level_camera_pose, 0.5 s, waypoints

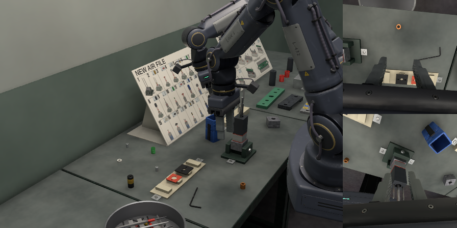R 139 521 1272, 33 95 -2, 6 0 100, 30. L 150 542 1082, 7 100 -5, -55 0 -83, 47. Base. Camera 721, -1 41 91, 100 2 0
R535630568533595498506500600030 L537636520507600495445500417047 B500500500

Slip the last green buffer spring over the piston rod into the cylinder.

R518638568526595515449500586030 L538635520
